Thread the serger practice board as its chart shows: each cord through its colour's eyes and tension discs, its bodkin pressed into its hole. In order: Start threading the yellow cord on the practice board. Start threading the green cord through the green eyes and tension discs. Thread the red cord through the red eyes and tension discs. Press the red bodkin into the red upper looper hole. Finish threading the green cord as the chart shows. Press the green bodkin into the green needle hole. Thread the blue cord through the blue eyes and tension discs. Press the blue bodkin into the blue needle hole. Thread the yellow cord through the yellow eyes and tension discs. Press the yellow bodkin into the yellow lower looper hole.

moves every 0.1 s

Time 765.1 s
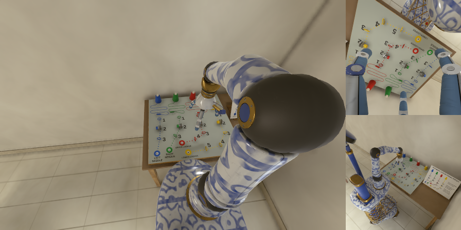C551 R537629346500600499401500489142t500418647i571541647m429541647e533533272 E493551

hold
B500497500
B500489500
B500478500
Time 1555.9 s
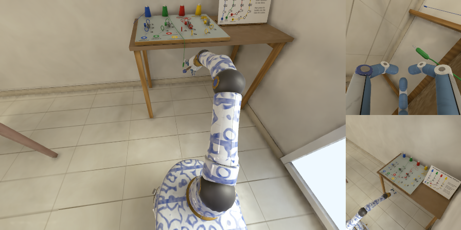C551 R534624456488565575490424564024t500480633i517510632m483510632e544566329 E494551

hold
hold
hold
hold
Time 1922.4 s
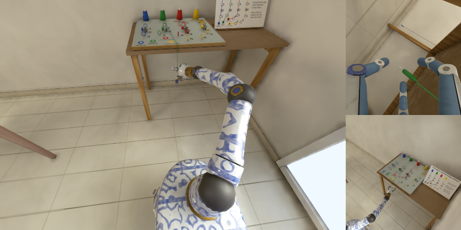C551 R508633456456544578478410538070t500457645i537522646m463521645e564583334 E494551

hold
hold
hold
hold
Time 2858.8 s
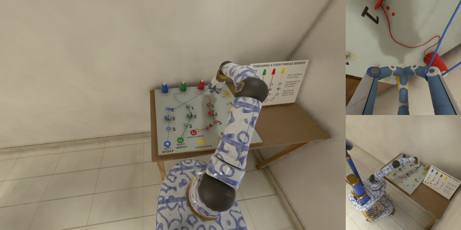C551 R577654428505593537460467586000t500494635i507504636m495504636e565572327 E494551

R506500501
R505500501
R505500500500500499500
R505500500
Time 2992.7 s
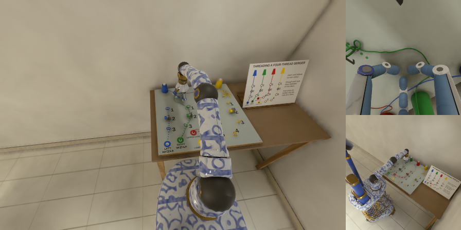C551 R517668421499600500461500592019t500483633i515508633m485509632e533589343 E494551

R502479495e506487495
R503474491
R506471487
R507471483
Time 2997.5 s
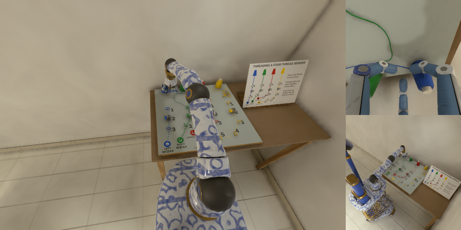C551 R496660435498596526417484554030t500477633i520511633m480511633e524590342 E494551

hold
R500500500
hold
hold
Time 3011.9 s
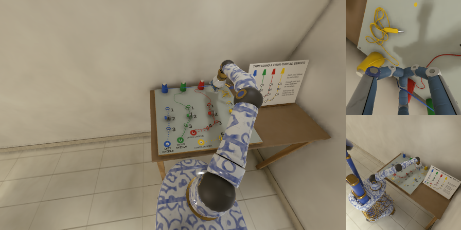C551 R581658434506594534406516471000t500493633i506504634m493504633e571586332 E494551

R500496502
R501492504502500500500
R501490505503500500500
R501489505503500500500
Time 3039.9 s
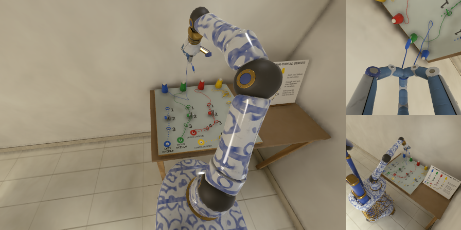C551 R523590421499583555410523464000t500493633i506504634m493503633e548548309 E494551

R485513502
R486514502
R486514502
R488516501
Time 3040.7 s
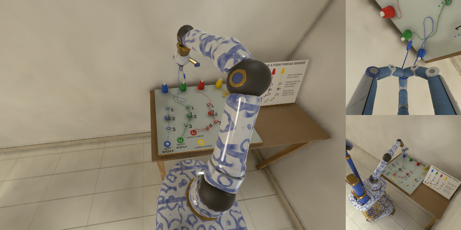C551 R512604422499583556410523464000t500493633i506504634m493503633e546550313 E494551

R495519500
R496519500
R497519500
R499518500
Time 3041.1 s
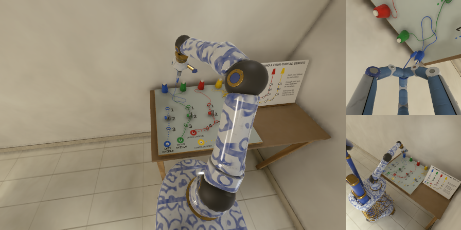C551 R511613422499583556410523464000t500493633i506504634m493503633e545551314 E494551

R500516500
R499514500
R499512500
R500511500
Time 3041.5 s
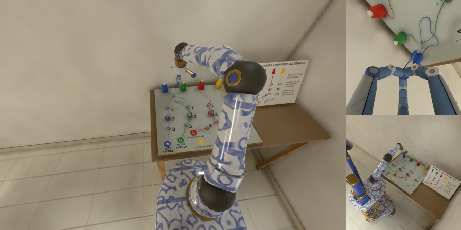C551 R510619422499583556410523464000t500493633i506504634m493503633e545552315 E494551

R500510500
R500510500
R500509500
R500505500
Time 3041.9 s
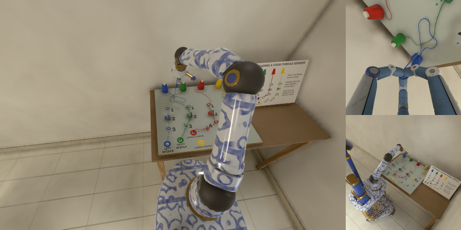C551 R510624422499583556410523464000t500493633i506504634m493503633e545552316 E494551

hold
hold
hold
hold
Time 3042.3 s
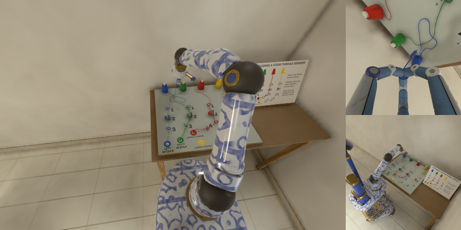C551 R510624422499583556410523464000t500493633i506504634m493503633e545552316 E494551

hold
hold
R500500500
hold
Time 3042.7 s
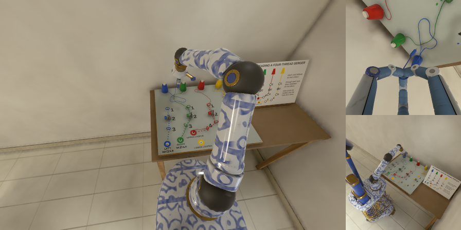C551 R510624422499583556410523464000t500493633i506504634m493503633e545552316 E494551

hold
hold
hold
hold
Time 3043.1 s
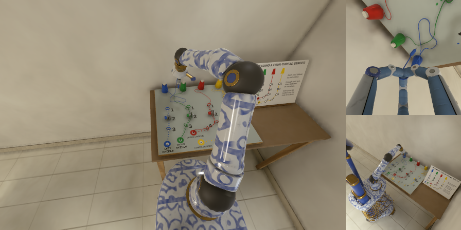C551 R510624422499583556410523464000t500493633i506504634m493503633e545552316 E494551

hold
hold
hold
hold
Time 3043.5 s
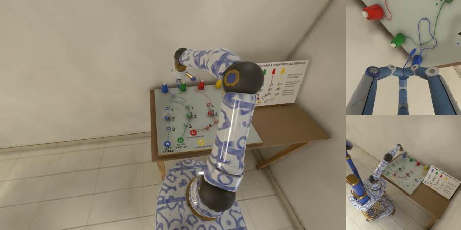C551 R510624422499583556410523464000t500493633i506504634m493503633e545552316 E494551

hold
hold
hold
hold
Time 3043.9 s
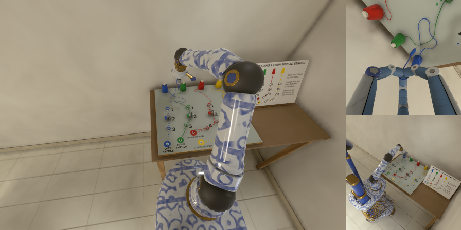C551 R510624422499583556410523464000t500493633i506504634m493503633e545552316 E494551

R502500500
R504501499
R505502499
R505502499
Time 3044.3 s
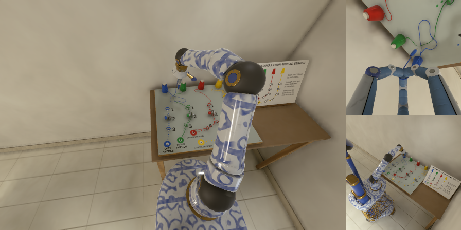C551 R512625422499583556410523464000t500493633i506504634m493503633e546552316 E494551

R506502498
R507502498
R508503498
R508503498
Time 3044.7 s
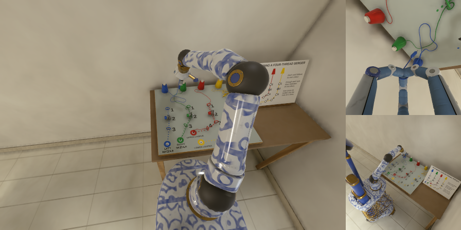C551 R515626421499583556410523464000t500493633i506504634m493503633e547552315 E494551

R509503498
R510504498
R510505498
R511505497
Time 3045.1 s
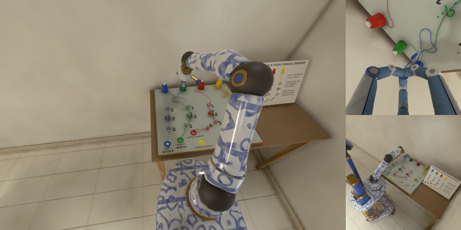C551 R519628421499583556410523464000t500493633i506504634m493503633e549551314 E494551

R512505497
R512504497
R512505497
R512505497
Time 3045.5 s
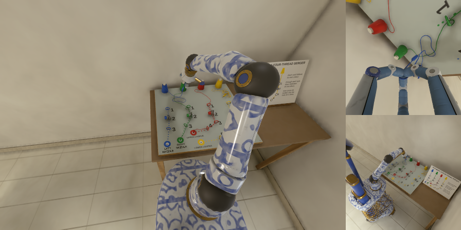C551 R524630419499583556410523464000t500493633i506504634m493503633e552551313 E494551

R512505498
R512505497
R511505497
R511505498
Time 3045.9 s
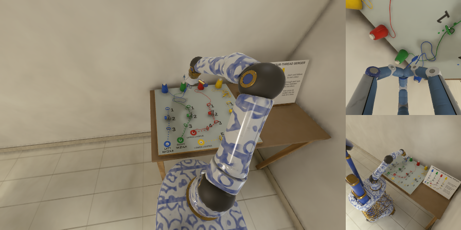C551 R529632418499583556410523464000t500493633i506504634m493503633e554551311 E494551

R512505497
R512506497
R512505497
R511506498
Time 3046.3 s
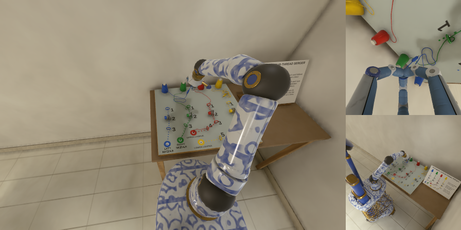C551 R534635417499583556410523464000t500493633i506504634m493503633e556551310 E494551

R511506498
R510506498
R509505498
R508505498
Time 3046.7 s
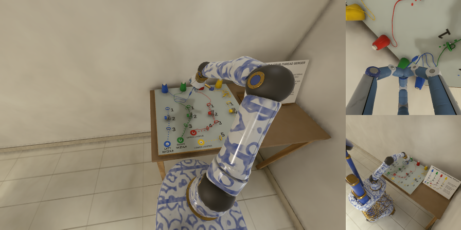C551 R539637416499583555410523464000t500493633i506504634m493503633e558551310 E494551

R507505498
R506505498
R506504498
R505504499
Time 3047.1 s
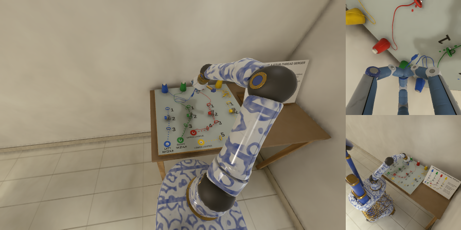C551 R541640415499583555410523464000t500493633i506504634m493503633e560551310 E494551

R504504499
R503504499
R502503500
R501503500
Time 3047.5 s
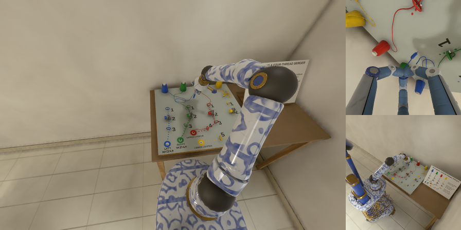C551 R543641415499583555410523464000t500493633i506504634m493503633e560552310 E494551

hold
hold
hold
hold
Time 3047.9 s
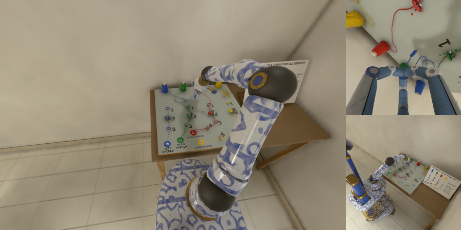C551 R543642415499583555410523464000t500493633i506504634m493503633e560552310 E494551

hold
hold
hold
hold
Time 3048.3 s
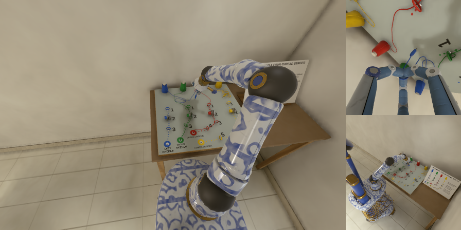C551 R543642415499583555410523464000t500493633i506504634m493503633e560552310 E494551

hold
hold
hold
R500500501
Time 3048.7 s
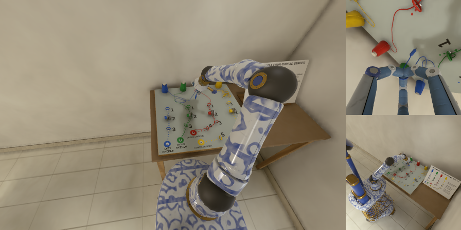C551 R543642415499583555410523464000t500493633i506504634m493503633e560552310 E494551

R500500503
R500500504
R499500504
R499500504
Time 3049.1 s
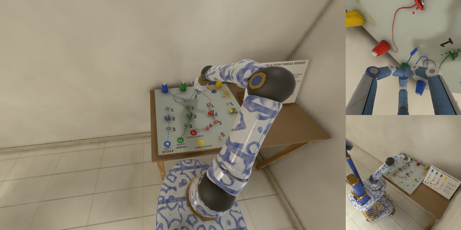C551 R543642416499583555410523464000t500493633i506504634m493503633e560553311 E494551

R499500505
R499501505
R499501506
R499501506
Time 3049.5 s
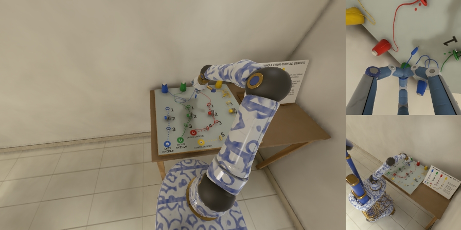C551 R542642419499583555410523464000t500493633i506504634m493503633e560554313 E494551

R499501506
R499501506
R498501506
R498501506
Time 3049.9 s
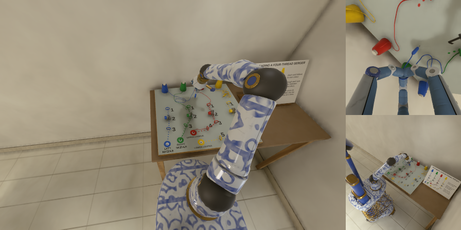C551 R542643421499583555410523464000t500493633i506504634m493503633e560556315 E494551

R499501505
R500501505
R500501504
R499501503
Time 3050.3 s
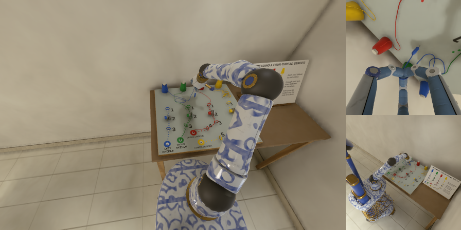C551 R541644423499583555410523464000t500493633i506504634m493503633e560558317 E494551

R499501502
R500501502
R500501501
hold
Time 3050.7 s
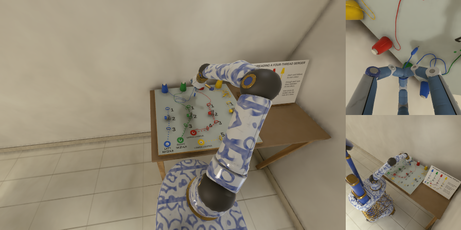C551 R541644424499583555410523464000t500493633i506504634m493503633e560558318 E494551

hold
R500500500
hold
hold
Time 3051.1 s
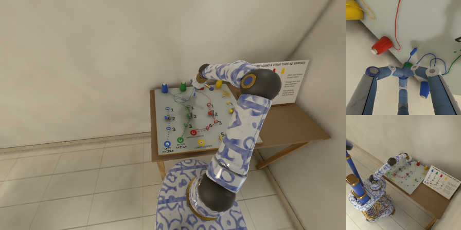C551 R541644424499583555410523464000t500493633i506504634m493503633e560558318 E494551

hold
R500501500
hold
R500502500
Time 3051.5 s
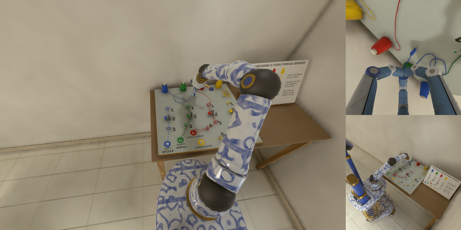C551 R541645424499583555410523464000t500493633i506504634m493503633e560559318 E494551

R501502499
R501502498
R501501497
R500500496
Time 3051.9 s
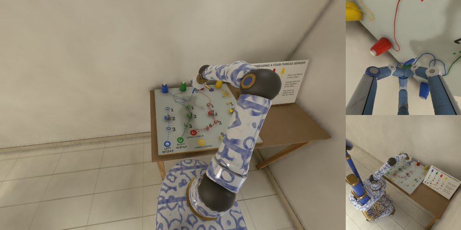C551 R542646424499583555410523464000t500493633i506504634m493503633e560558318 E494551

R500499496e502498497
R501499496e502498497
R501499495e501498497
R501499495e501497497
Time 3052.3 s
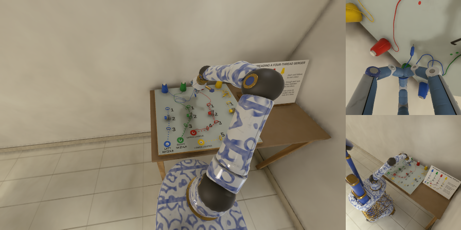C551 R542645422499583556410523464000t500493633i506504634m493503633e560557316 E494551

R501499496e501497497
R501500496e500498497
R501500495e500498497
R501500495e500497497
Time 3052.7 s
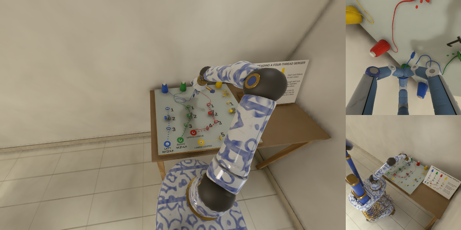C551 R542645420499583555410523464000t500493633i506504634m493503633e561556315 E494551

R501500496e500497498
R501501496e500498498
R501501496e500499498
R501501496e500499498
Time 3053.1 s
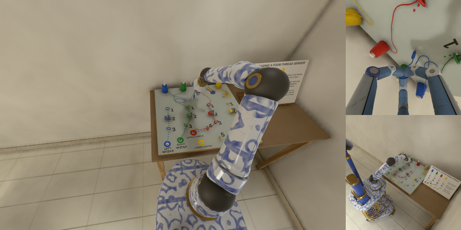C551 R543646418499583555410523464000t500493633i506504634m493503633e561555314 E494551

R500502496e500498498
R501502496e500498498
R501502496e499498498
R501502496e499499498
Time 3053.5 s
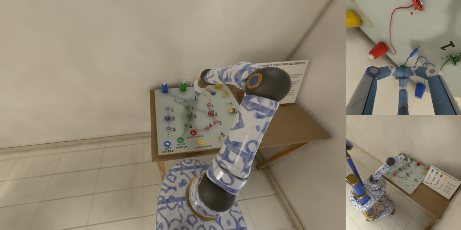C551 R543647416499583555410523464000t500493633i506504634m493503633e560554313 E494551

R500502496e500499498
R501502496e500499499
R501502496e499498499
R500503497e499499499
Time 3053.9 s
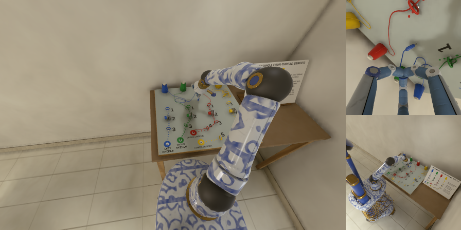C551 R543648414499583555410523464000t500493633i506504634m493503633e560553312 E494551

R500503497e500499499
R501503496e500499499
R501503496e499499499
R501503497e499499500
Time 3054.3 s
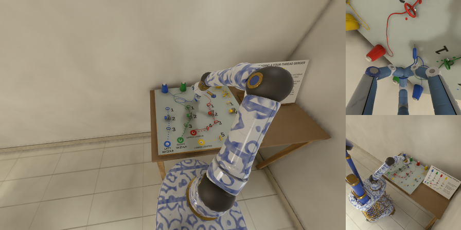C551 R543649413499583555410523464000t500493633i506504634m493503633e560553312 E494551

R501503498e499499500
R500503498e499500500
R500503497e499500500
R500503497e499500500
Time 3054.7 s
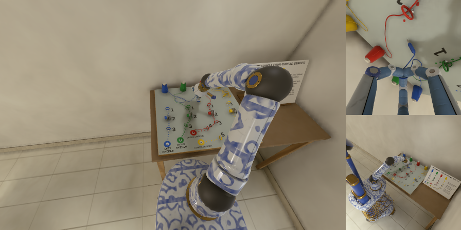C551 R544650412499583555410523464000t500493633i506504634m493503633e559553311 E494551

R501504498e498500501
R501504498e498500501
R500504498e499500501
R500504498e499500501
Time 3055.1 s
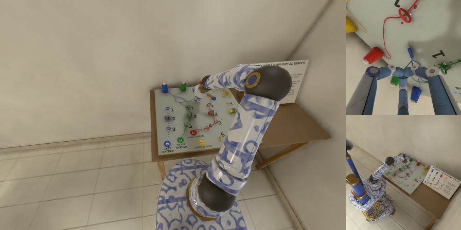C551 R544652411499583555410523464000t500493633i506504634m493503633e559553312 E494551

R500504499e498500501
R500504499e498501501
R500504499e499501501
R500503499e499500501
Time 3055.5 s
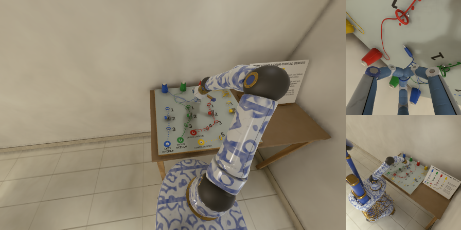C551 R544654410499583555410523464000t500493633i506504634m493503633e558553312 E494551

R500503499e499500501
R500503499e499500501
R501502499e499500501
R501502499e499500501
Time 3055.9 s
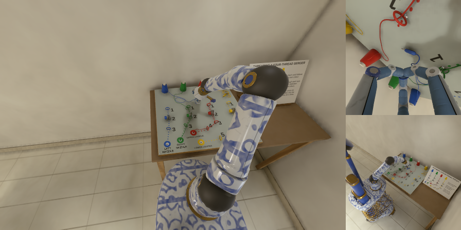C551 R544656410499583555410523464000t500493633i506504634m493503633e558553313 E494551

Re499500501
R500501500
R500500500
hold
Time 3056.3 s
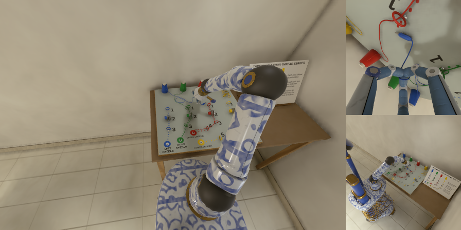C551 R544656410499583555410523464000t500493633i506504634m493504633e557553313 E494551

hold
hold
hold
hold
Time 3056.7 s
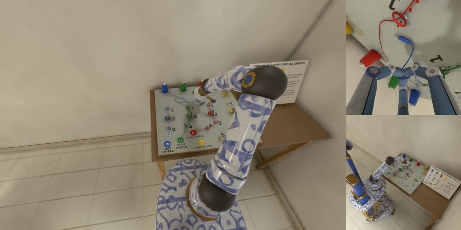C551 R544656410499583555410523464000t500493633i506504634m493504633e557553313 E494551

hold
hold
hold
hold
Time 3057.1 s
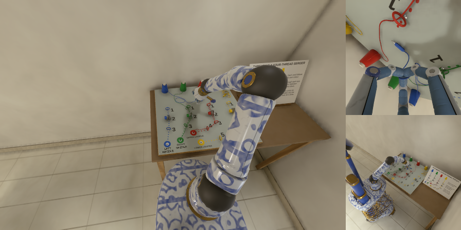C551 R544656410499583555410523464000t500493633i506504634m493504633e557553313 E494551

hold
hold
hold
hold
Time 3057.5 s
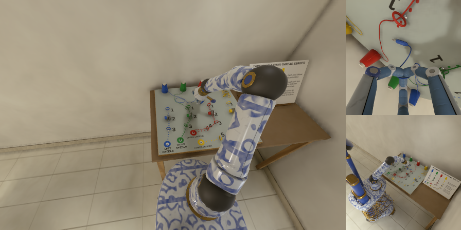C551 R544656410499583555410523464000t500493633i506504634m493504633e557553313 E494551

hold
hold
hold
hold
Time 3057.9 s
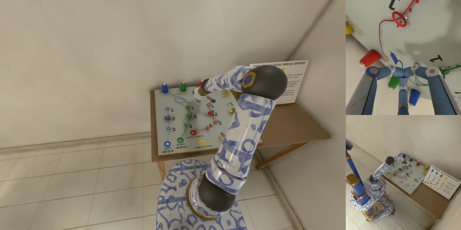C551 R544656410499583555410523464000t500493633i506504634m493504633e557553313 E494551

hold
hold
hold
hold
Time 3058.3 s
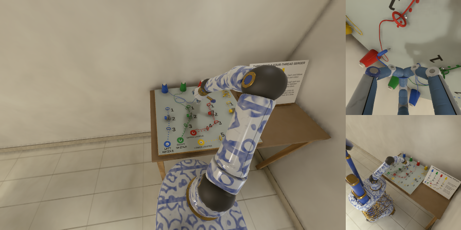C551 R544656410499583555410523464000t500493633i506504634m493504633e557553313 E494551

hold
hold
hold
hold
